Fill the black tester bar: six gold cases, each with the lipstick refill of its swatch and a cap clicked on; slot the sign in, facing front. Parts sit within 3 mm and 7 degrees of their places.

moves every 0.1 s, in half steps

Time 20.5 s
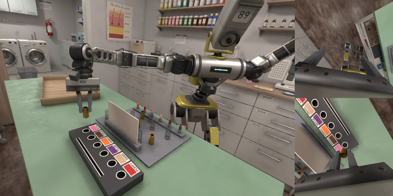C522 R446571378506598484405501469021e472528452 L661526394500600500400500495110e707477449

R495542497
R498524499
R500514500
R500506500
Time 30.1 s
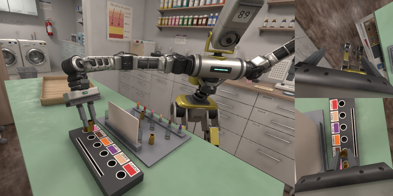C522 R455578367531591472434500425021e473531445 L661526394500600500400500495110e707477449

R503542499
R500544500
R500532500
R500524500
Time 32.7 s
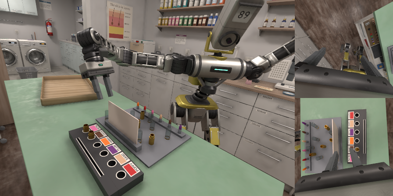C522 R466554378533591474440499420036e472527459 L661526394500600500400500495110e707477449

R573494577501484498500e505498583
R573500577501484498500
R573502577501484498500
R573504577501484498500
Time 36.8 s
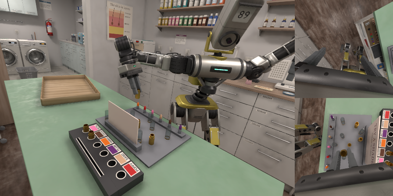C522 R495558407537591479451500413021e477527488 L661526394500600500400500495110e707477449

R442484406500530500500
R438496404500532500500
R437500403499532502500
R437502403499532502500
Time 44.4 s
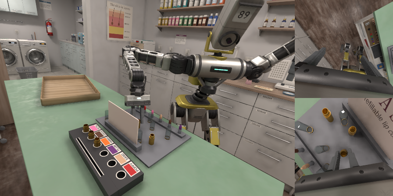C522 R498592398511594467405500469020e476524484 L661526394500600500400500495110e707477449

hold
hold
R500496500
R500476500
R498450499
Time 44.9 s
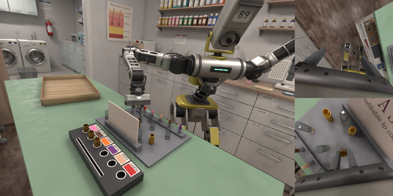C522 R498591398511594467405500469021e476524485 L661526394500600500400500495110e707477449

R498424495e502508505
R495406488e498510495
R489400477e491510473
R482404464
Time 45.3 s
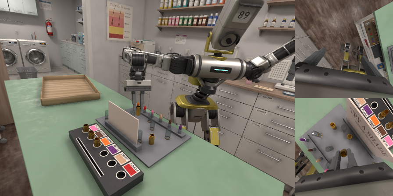C522 R496571395510594467405500469021e475525484 L661526394500600500400500495110e707477449

R473418446
R465436431
R456460418
R452480409
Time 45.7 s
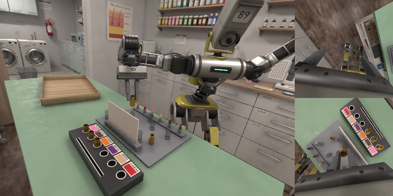C522 R489557381511594468405500468021e472526467 L661526394500600500400500495110e707477449

R449494405
R450502403
R451514406
R452528409
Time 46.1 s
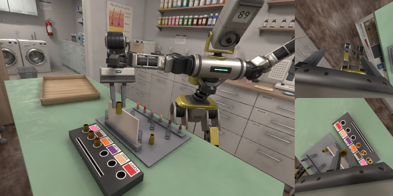C522 R479557361512594468405501468021e473528447 L661526394500600500400500495110e707477449

R456550422
R464570437
R477576461
R488570480
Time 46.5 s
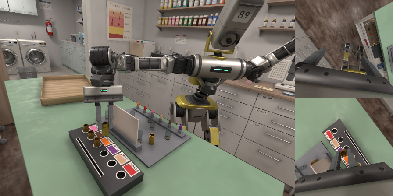C522 R473570348511594468405501468021e476532435 L661526394500600500400500495110e707477449

R494552495
R498532499e497498505
R500516500500500500500
R500508500
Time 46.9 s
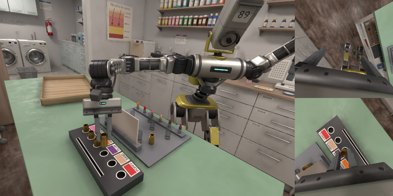C522 R472577347511594467405500469021e476532436 L661526394500600500400500495110e707477449

hold
hold
hold
hold
R500522500
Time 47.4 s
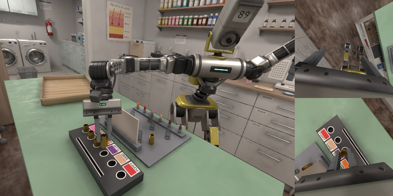C522 R472578347511594468405500468021e476533436 L661526394500600500400500495110e707477449

R500542500
R500544500
R500532500
R500524500
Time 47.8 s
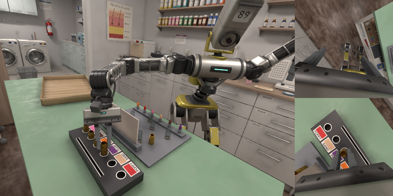C522 R472586347511594468405500468021e476534436 L661526394500600500400500495110e707477449

R500520500
R500516500
R500510500
hold
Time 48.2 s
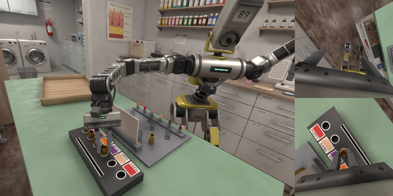C522 R472590347511594468405500468021e476535436 L661526394500600500400500495110e707477449

R500502500
hold
hold
R500502500500500500515
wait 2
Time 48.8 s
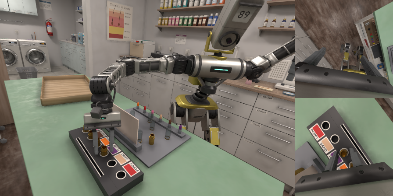C522 R472590347511594468405500468036e476535436 L661526394500600500400500495110e707477449

hold
R500486500
R500462500
R500432500
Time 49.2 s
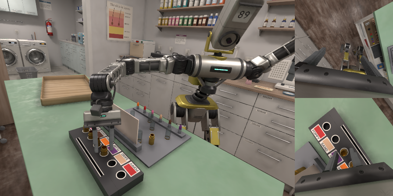C522 R472586347511594468405500469036e476534436 L661526394500600500400500495110e707477449

R502410501
R504398504
R505392507500502500500
R509392513500504500500
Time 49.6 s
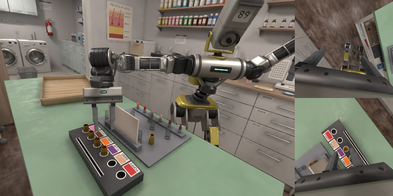C522 R472566348511594467405500469036e476531435 L661526394500600500400500495110e707477449

R512394520498506499500
R522410536498510499500
R535434556498516499500
R546462573496522500500
